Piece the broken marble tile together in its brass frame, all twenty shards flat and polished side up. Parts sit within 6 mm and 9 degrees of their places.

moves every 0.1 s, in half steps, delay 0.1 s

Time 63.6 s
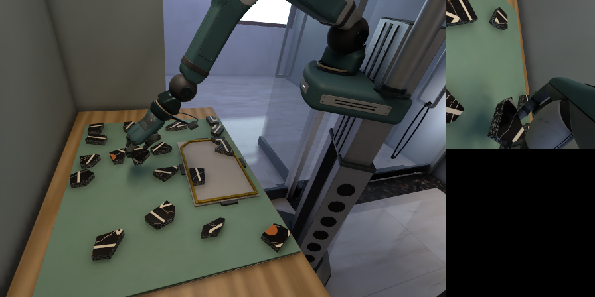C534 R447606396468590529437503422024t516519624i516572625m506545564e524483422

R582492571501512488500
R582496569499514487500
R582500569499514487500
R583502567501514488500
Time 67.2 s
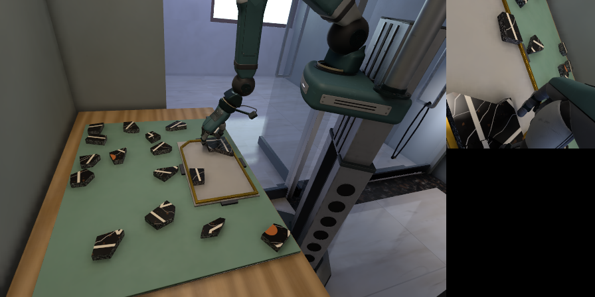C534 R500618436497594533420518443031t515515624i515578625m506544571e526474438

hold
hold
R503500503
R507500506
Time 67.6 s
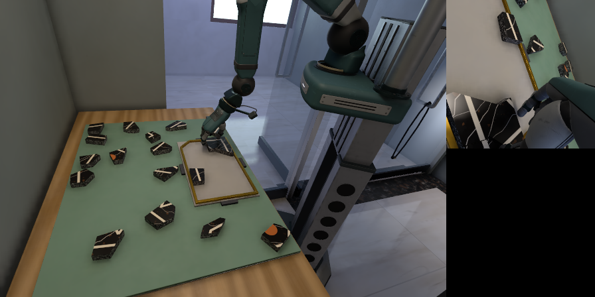C534 R500618436497594533420518443031t515515624i515578625m506543574e526474438

R511500507502498500500
R509500504
R504496501500500500500
R501492502
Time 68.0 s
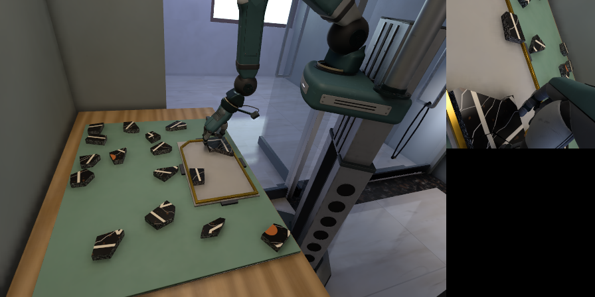C534 R501618437497594534420518443031t515515624i515579625m506543574e526474438

R501480506498508501500
R501472515494516501500t500495500i500505500
R499476529487532501500
R500486541481546504500
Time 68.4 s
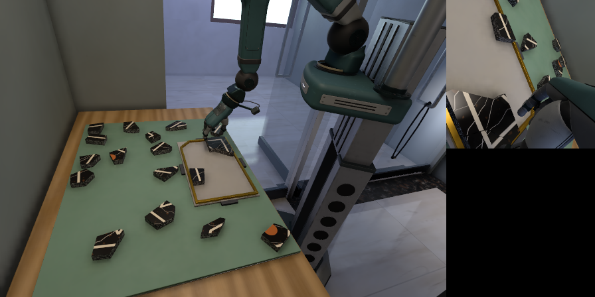C534 R501613439499595531415516449034t515513624i515581625m506543574e528470440

R502494550476554505500
R504498552476556507500
R505500555476556507500
R507502555475556509500
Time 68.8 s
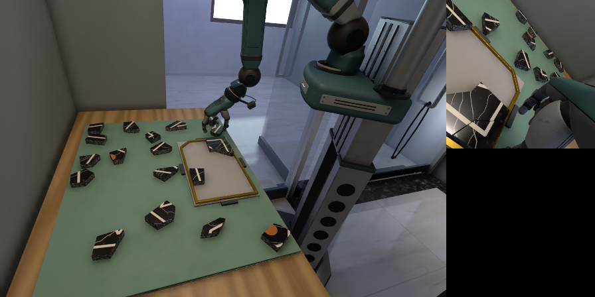C534 R502612448504599512401506485038t515510624i515584625m506543574e528469448

R507504555475556509500
R510504554475554510500
R512508554475554510500
R510512552477552511500
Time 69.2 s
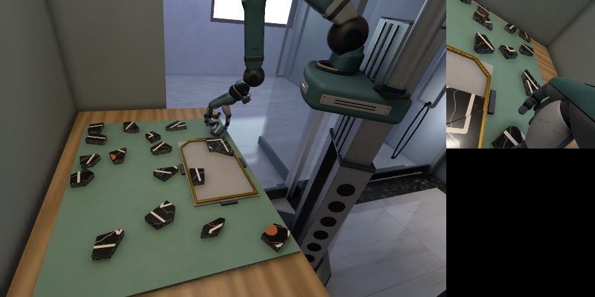C534 R504613459497599490405500530038t515510624i515584625m506543574e526473461

R509518541481542510500
R508522529486528507500
R505516515493514502500
hold
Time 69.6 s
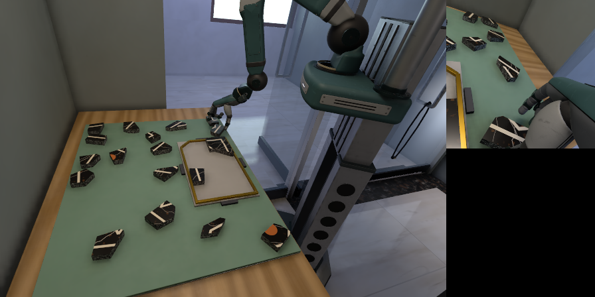C534 R505617465489597481414501551038t515510624i515584625m506543574e524479467

R501500504
hold
R500500500500500502500
R500500500
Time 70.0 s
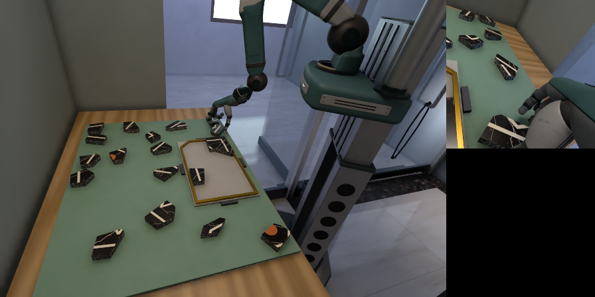C534 R505617466489598481414500551038t515510624i515584625m506543574e524479468

R500504500500500500500
R500510500
R500516500t500506500i500495500
R500516500
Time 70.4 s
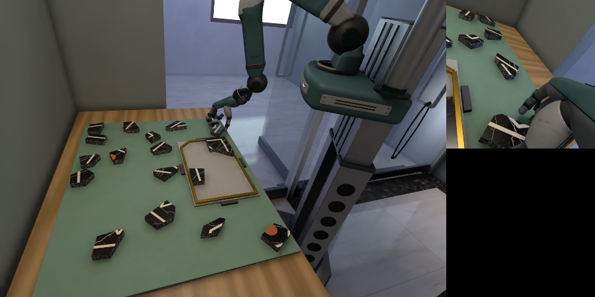C534 R505619466489597481414500551037t515511624i515583625m506543574e523482468

R500512500t500506500i500495500
Rt500504500i500495500
R500502500t500503500i500495500
Rt500503500i500495500
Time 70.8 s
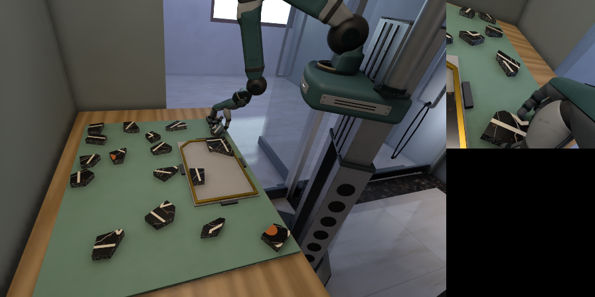C534 R505621466488597481414500551029t515516624i515577625m506543574e522484468

Rt500504500i500495500
Rt500499500i500499500
Rt500503499i500496499
Rt501507499i501492499m500500497
Rt501511498i501490498
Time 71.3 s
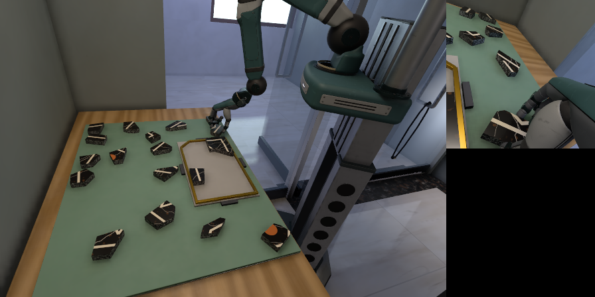C534 R505621466488597481414500551026t515518624i515574625m506543574e522484468

R500486502m500500497
R500460500t501511498i501490498m500500497
R496448493505488495500m500500497
R489456479514468483500m500500497
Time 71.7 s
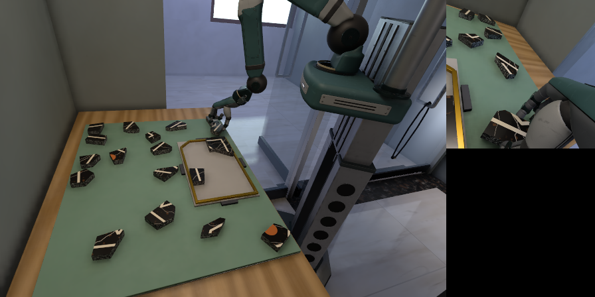C534 R505617466488597481414500552024t515519624i515573625m506543570e524480468

R481470467520452476500t500510499m500500497
R478482462523444473500
R479488460523440475500m500500497
R481490460523440475500
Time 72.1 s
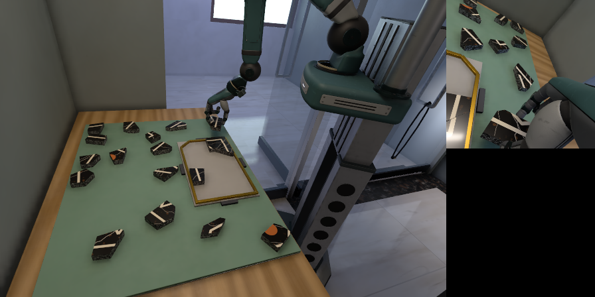C534 R503611460508599494403509523024t515519624i515573625m506543567e530468460

R483492459520440476500
R484494457518438476500m500501498
R484496457518438477500
R485496457515438479500
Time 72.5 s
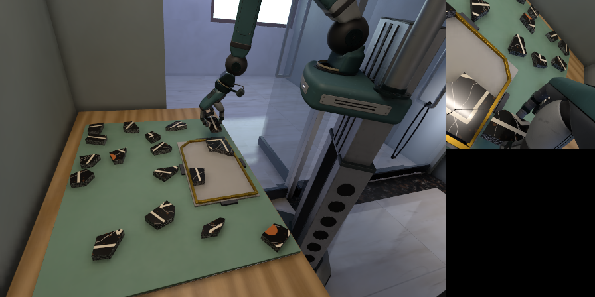C534 R499609453524596517406527481024t515519624i515573625m506543564e532464452

R487498458515438479500
R487498458513436479500
R489498458513436479500
R491498459511436480500
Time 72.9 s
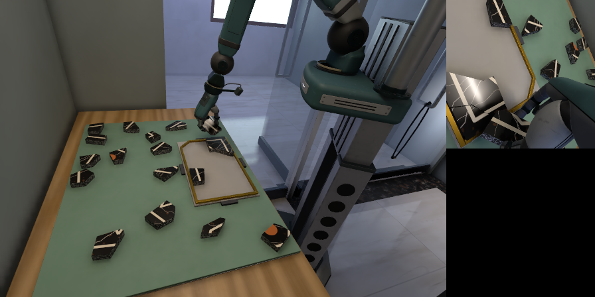C534 R497608445525588540430545445025t515519624i515573625m506544563e531465445

R491498459509436480500
R491500459507436479500
R493500461507436479500
R494500464505436479500
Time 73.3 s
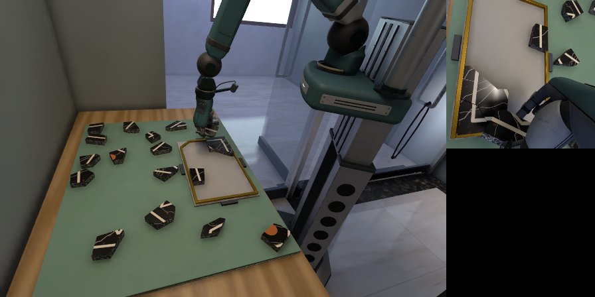C534 R494608437515582556470558424025t515519624i515573625m506544563e529469438

R494500464504436476500
R492500463501436478500
R494500464499436477500
R494500464498436475500
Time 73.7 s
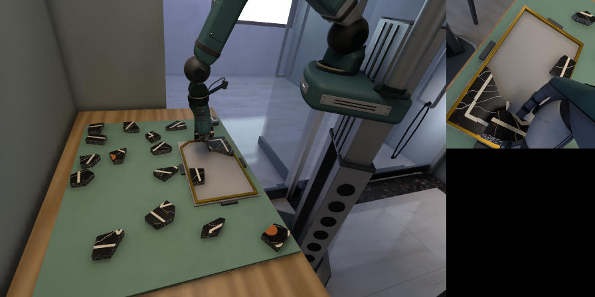C534 R492608429499579562518561423025t515519624i515573625m506544563e527473430

R494500466496438474500
R492500465494438474500
R492500465492438473500
R494502464490438471500
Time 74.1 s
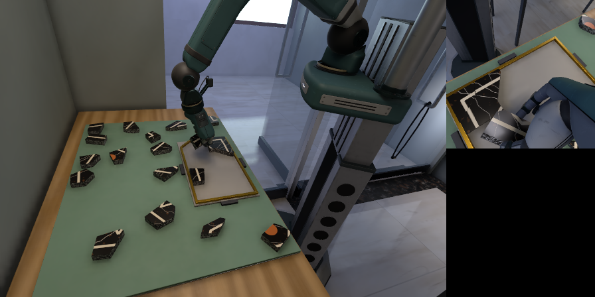C534 R490608420485582554567549444025t515519624i515573625m506544563e525481423

R492502463489440469500
R492504463487442468500
R490506465485442468500
R490506463483444467500
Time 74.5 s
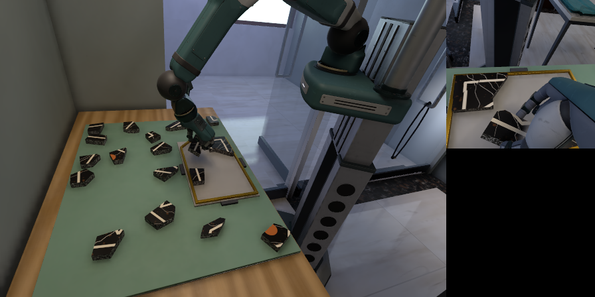C534 R488609412484590539594526478025t515519624i515573625m506544563e523491417

R491510467485452470500
R492516471486460474500
R494514480490472481500
hold
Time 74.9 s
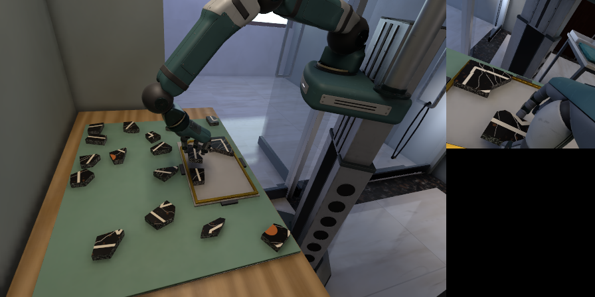C534 R487612405492596526600506507025t515519624i515573625m506544563e522500414

R500502498498498500500
hold
hold
R500504500500500498500
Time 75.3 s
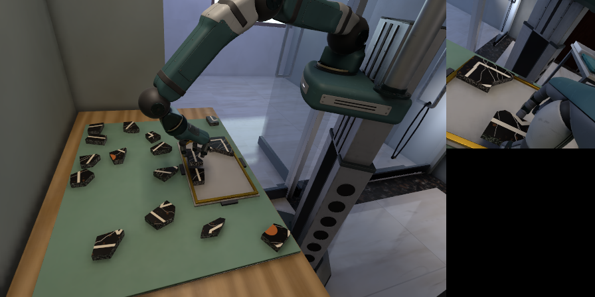C534 R487613404494597523599503513025t515519624i515573625m506544563e521502413

R501510502501498496500
R501514502499498496500
R500514500
R500514500500500500500
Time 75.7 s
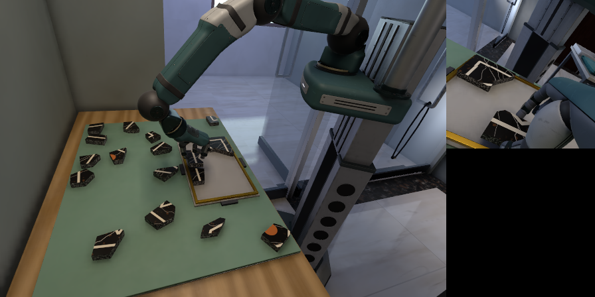C534 R487615404496597523599501514025t515519624i515573625m506544563e521505413

R500514500
R500514500
R500512500
R500508500
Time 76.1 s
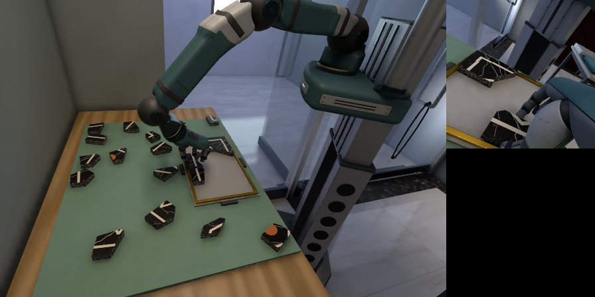C534 R487618404496597523599500514025t515519624i515573625m506544563e520508413

R500504498
R499500498
R499500498t501508499i501492499m500501500
Rt500503500i500497500m500501500
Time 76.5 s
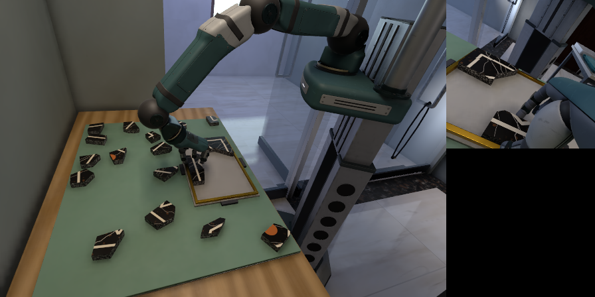C534 R487619404496597523599501514025t515519624i515573625m506544563e520509412

R500500500t500499500i500501500m500499500
Rt500497500i500503500m500499500
Rt500495500i500504500
Rt500496500
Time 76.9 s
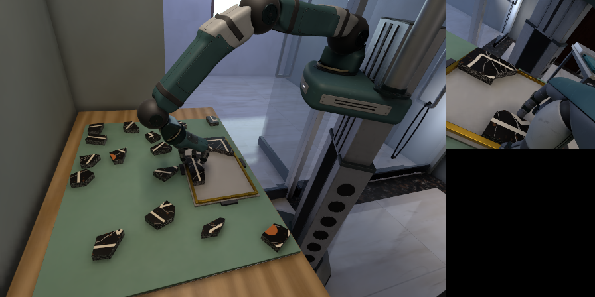C534 R486619404496597523599501514029t515516624i515576625m506544563e520510412

Rt500498500i500503500m500500503
Rm500500506
Rm500499508
Rm500499507
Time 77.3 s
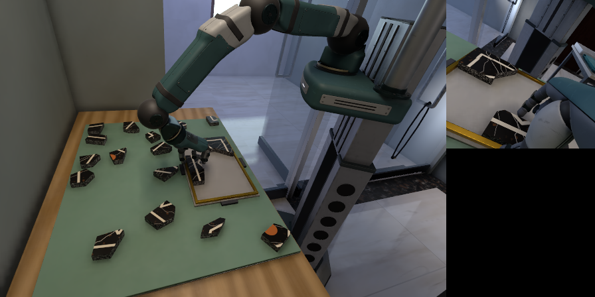C534 R486619404496597523599501514032t515514624i515579625m506544567e520510412

Rm500500505
hold
Rm500501502
R500496500
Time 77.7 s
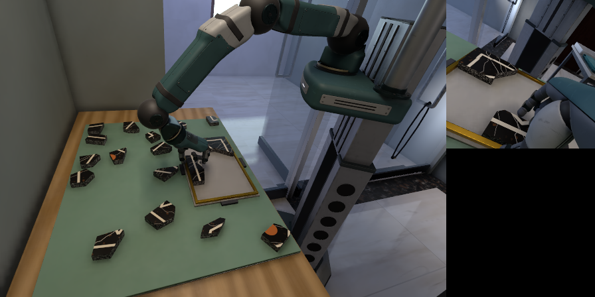C534 R486619404496597523599501514032t515514624i515579625m506543573e520510412

R505476495503504505500
R512458484505508512500t500495500i500506500
R525456465512520526500t500487500i500514500
R540468446517532539500t500487500
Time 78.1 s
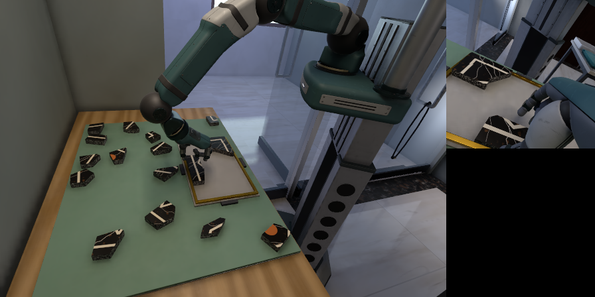C534 R488614401491596527599507509036t515512624i515582626m506544574e522504411

R551478434516542547500
R551484434511546548500
R548488437506550545500
R547492439500554543500
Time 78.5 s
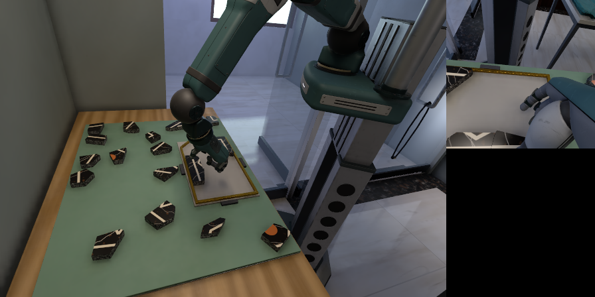C534 R499608385469584544587544477053t515500624i515593626m506544574e535486401

R547496441495556540500
R546496443489556537500
R544496443484558533500
R544496445481560528500
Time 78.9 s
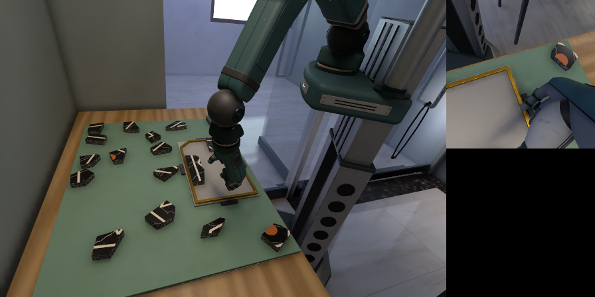C534 R509607374467579552559560447053t515500624i515593626m506544574e542479397

R546498445476560523500
R548500446473560520500
R549500448470560515500
R551502450467560511500
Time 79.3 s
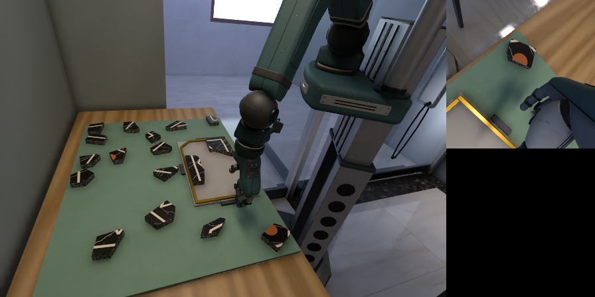C534 R519607362477583550518554418053t515500624i515593625m506544574e551473394

R551504450463558508500
R553506451460556503500
R552508453459556499500
R551510457458554494500
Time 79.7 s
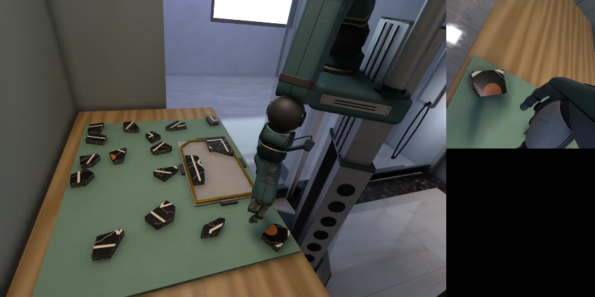C534 R532609350493595529473526407053t515500624i515593625m506544574e558470391

R553516459457550490500
R550520463458546486500
R542530471464538487500
R531536481474526490500
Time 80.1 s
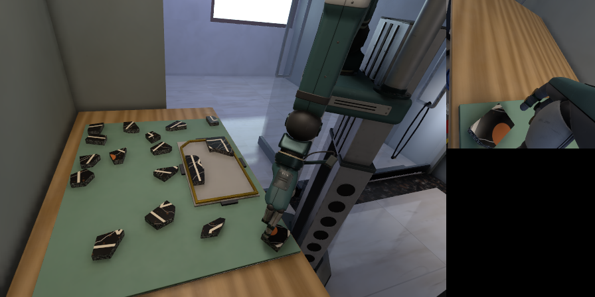C534 R542614341507600500444504417053t515500624i515593625m506544574e561475385

R517526490485512494500
R505510495494504499500
hold
hold
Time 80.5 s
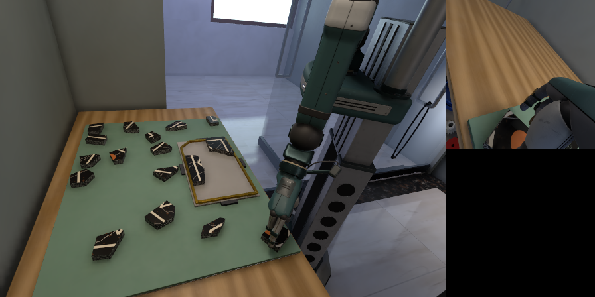C534 R544617339509599493440500420053t515500624i515593625m506544574e561479383

R500506500
R500512500
R500514500
R500514500t500505500i500495500
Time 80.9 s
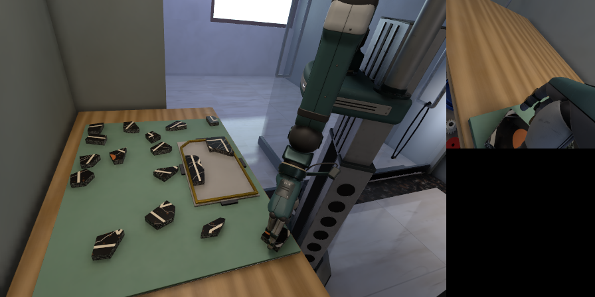C534 R544619339509599493440500420053t515500624i515593625m506544574e561480382

R500514500
R500512500t500505500
R500508500t500505500i500495500
Rt500505500
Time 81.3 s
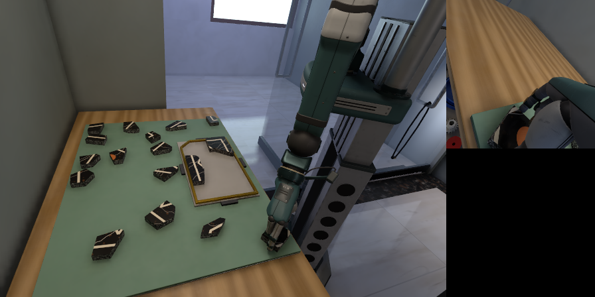C534 R544622339509599493440500420046t515505624i515588625m506544574e560483381

Ri500495500
Rt500504500i500495500
Rt500499500i500495500
Rt500503500i500497500
Rt500507500i500494500m500500498
Rt501512499i501491499m500500497
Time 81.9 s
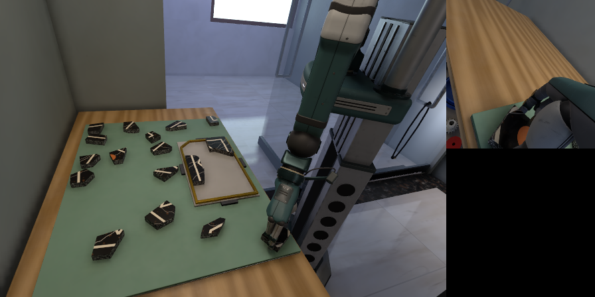C534 R544622339509599493440500420040t515508624i515582626m506544574e560483381

hold
R500498502495510495500t501512499i501489499m500500497
R498498501491522487500m500500497
R497500503485530484500m500500497
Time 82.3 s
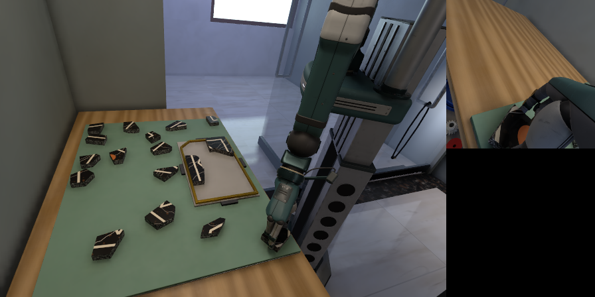C534 R544622339512599490436500423038t515510624i516582625m506544570e560483381

R499502506480534481500m500500497
R498502508477534482500
R498500508476534482500m500500497
R498502508473532483500
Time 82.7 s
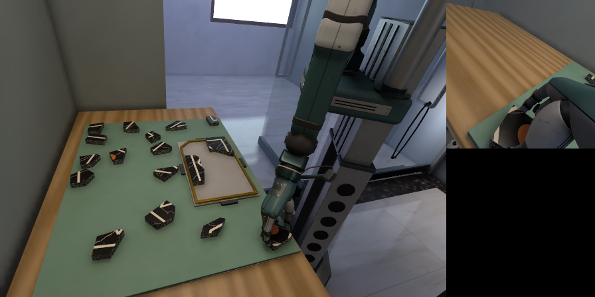C534 R544622339521593469417500444038t515510624i515582625m506544567e558486380

R498504508473530483500m500500497
R501504506475526486500
R501502504478520489500t501508500i500492500
R501500504485512494500t500503500i500497500m500500501
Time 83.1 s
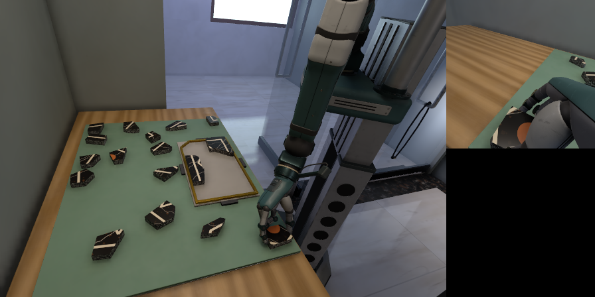C534 R544622340522583448408501461038t515510624i515583625m506544564e556492379

R500500502494504499500t500499500i500501500
Rt500497500i500503500
Rt500495500i500505500
Rt500493500i500507500m500499504
